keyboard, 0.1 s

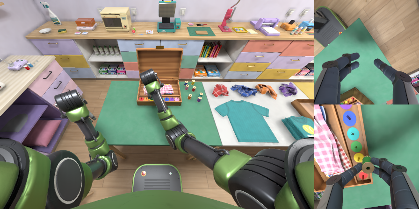R -40 612 506, 0 100 -3, -8 -3 -100, 16, tips 0 -16 144, 12 17 146, -12 17 146. L -402 571 308, 0 100 0, -74 0 67, 33, tips 0 26 145, 12 -25 146, -12 -24 146. Base. Head 0 55. Camera 1533, 0 82 57, 100 0 0

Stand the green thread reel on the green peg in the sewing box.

R> d8 f2 w7 x15
